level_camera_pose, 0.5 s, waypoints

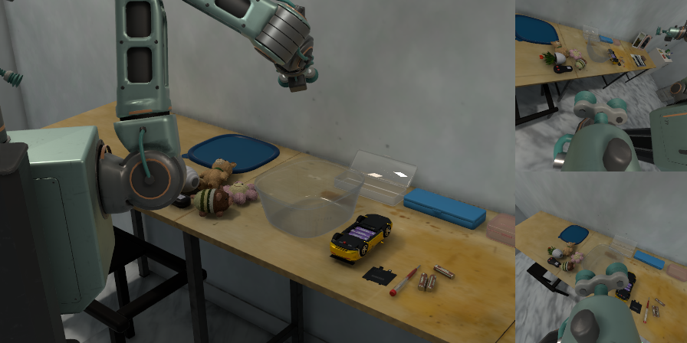R 58 459 1368, 11 58 81, 99 -15 -3, 40. L -560 497 1546, 85 53 -3, 18 -35 -92, 40. Camera 901, -2 44 90, 100 5 0
R515615592511558581599485497040 L360624636585553497518465408040

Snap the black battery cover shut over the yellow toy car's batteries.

R529647585533572562583447517040
